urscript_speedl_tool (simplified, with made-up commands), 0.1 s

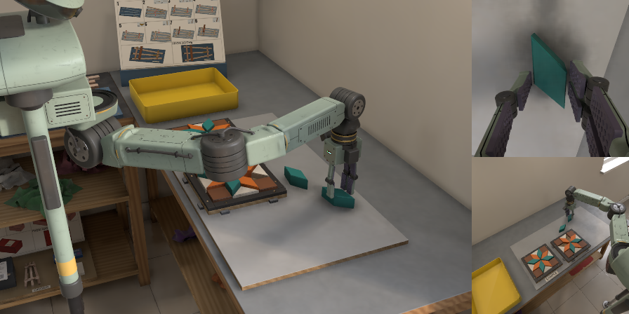R 262 826 1288, 0 100 0, 88 0 48, 43. Base. Camera 886, -1 49 87, 100 1 0

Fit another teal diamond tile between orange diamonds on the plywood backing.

speedl(in_tool([0.000, 0.000, 0.000, 0.00, 0.00, 0.00]), a=5)
rq_move(168)
set_base([0.000, 0.000, 0.00])
